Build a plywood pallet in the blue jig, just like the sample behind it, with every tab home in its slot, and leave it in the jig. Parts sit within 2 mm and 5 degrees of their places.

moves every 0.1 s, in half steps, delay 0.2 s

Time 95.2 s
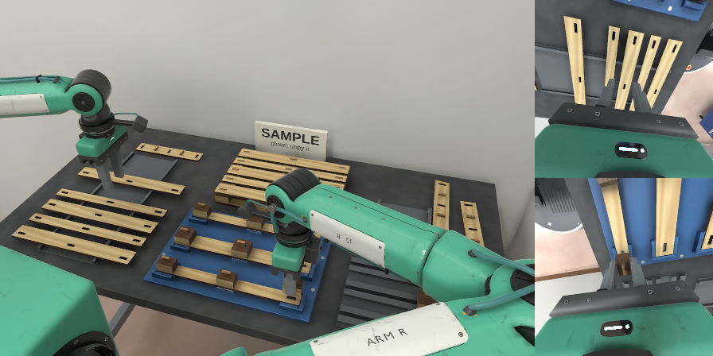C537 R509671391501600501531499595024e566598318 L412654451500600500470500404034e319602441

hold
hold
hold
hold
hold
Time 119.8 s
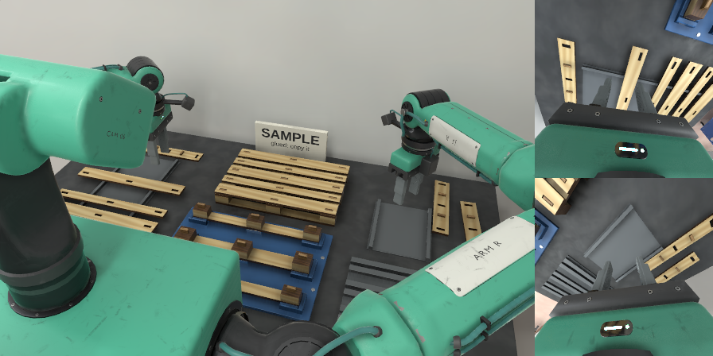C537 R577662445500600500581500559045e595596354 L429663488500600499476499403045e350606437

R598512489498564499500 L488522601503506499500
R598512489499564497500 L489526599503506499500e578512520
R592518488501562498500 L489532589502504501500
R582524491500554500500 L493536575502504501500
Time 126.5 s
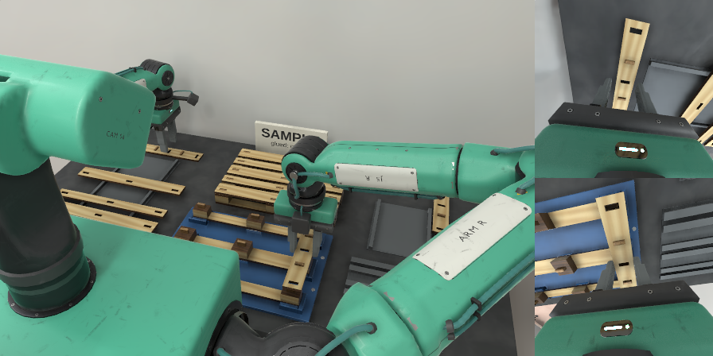C537 R516668411501600500595499470035e589589360 L426679525500600500470500405045e379615444

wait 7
R496502500
R493506501501500503500
R496506500
R498504499
R501502498
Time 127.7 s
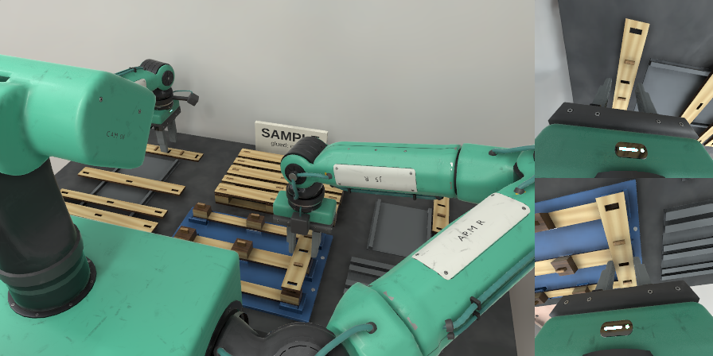C537 R515669411501600500595499470035e589589361 L426679525500600500470500405045e379615444

R501502498
R499502497
R499502497
R499506497
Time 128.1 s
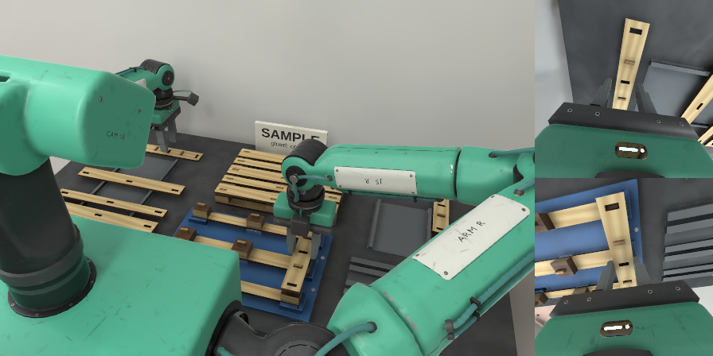C537 R515670412500600500595500470035e589590361 L426679525500600500470500405045e379615444

R499510497
R498512499
R498512499
hold
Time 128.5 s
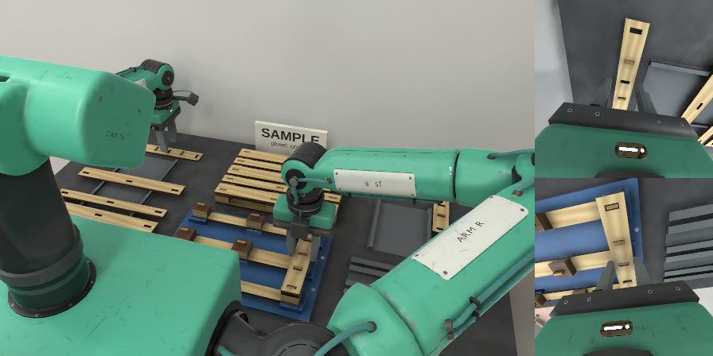C537 R515671411500600500595500470035e589591361 L426679525500600500470500405045e379615444

hold
L498514495
L494528493
L494524493
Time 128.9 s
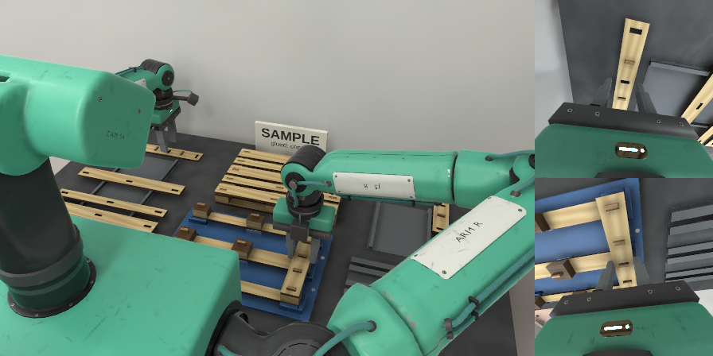C537 R515673412500600500595500470035e589592362 L426679525500600500470500405045e379615444

R499502497500500500510 L497512497500500500460
L499504497502500501460
L501500498502500501464
L499500497500500500500
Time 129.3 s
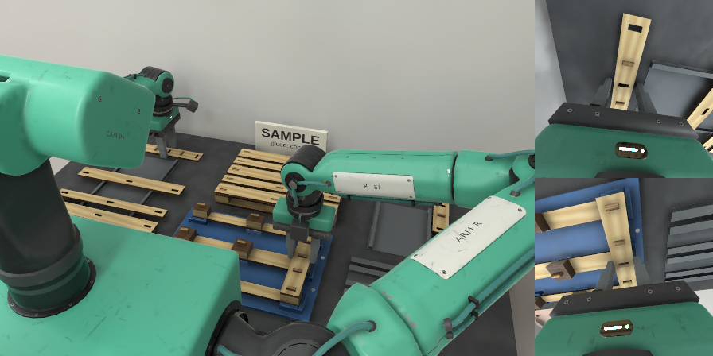C537 R515673412500600500595500470036e589592362 L425684524500600500470500405036e378618444

R500494500 L499496497
R502474501 L499474497
R507454503 L499448497
R531448515502500501500 L498422495e503462503
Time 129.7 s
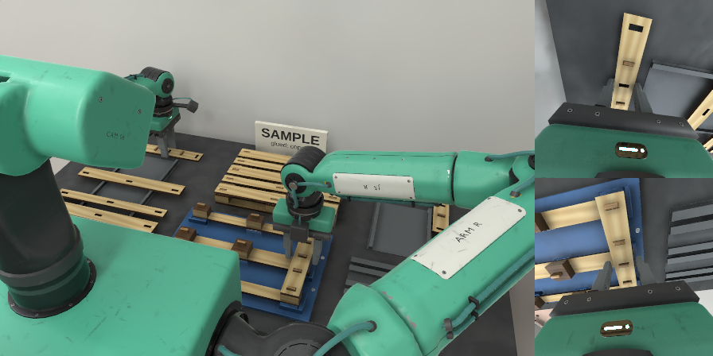C537 R515673412500600500595500470045e589592362 L425684524500600500470500405035e378618444

R560456532 L502414486500504500500e498456499
R581474545501502503500 L512426460500518500500e472462495
R590492550500502504500e519510471 L519450428500534500500
R593498552 L524474406500544500500
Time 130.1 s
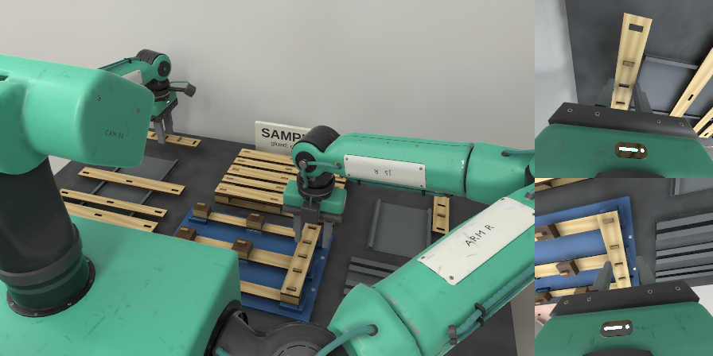C537 R522664416500600501595500470045e592589356 L425669523500600500469500405035e375610444

R593498554502500501500 L529488393498550499500
R593500554502500501500 L530500387497554501500
R593500554501500503500 L531500389497554501500
R595498553501500503500 L531500389498552499500
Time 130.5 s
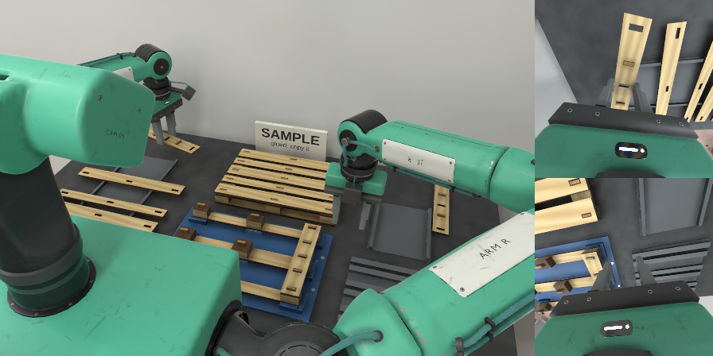C537 R542662427498600501595503469045e596591350 L430663505500600501442501419035e361606441

R593498552 L531500389498552499500e481502494
R593500554502500501500 L532500388498552499500e487498495
R592500555504500502500e487512527 L532500388498552499500e494498500
R593500554501500503500 L531502389498552499500e498504499
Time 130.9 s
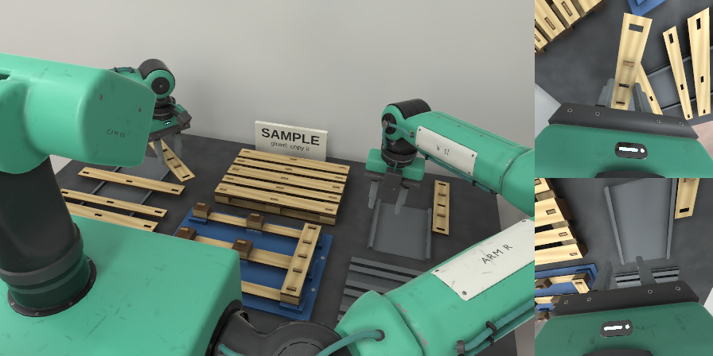C537 R563662439496600501595504469045e596594350 L437663481499600501415500448035e354607439

R592494555 L531498389500554500500e506500502
R593500554502500501500 L531502389499554502500e515502506
R591502553504500502500 L531500389497552501500e520504508
R580516546502500501500 L530504391498550499500e527502509
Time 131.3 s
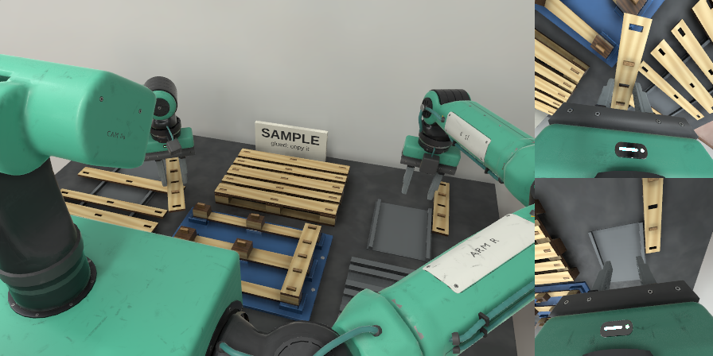C537 R584662450494600501595507469045e593596357 L444663458500600501401500485035e352606438

R562530539502502501500 L529510399498548499500
R536542524 L520522430498534499500
R511550509 L510532461498518499500
R499550502 L502524484
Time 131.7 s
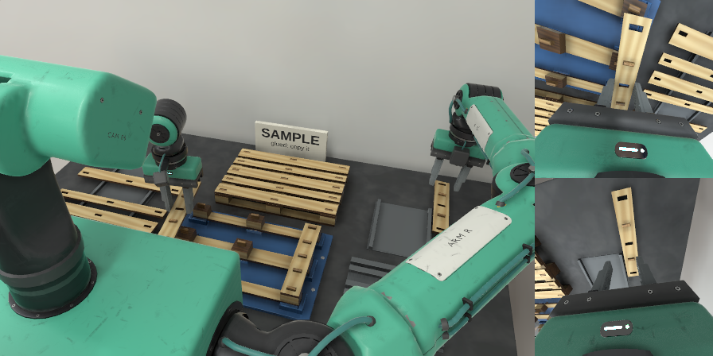C537 R602666460491600502595509469045e587602368 L450664435500600501402499522035e357606440

R496540500 L500506494500502500500
R496522498
hold
hold
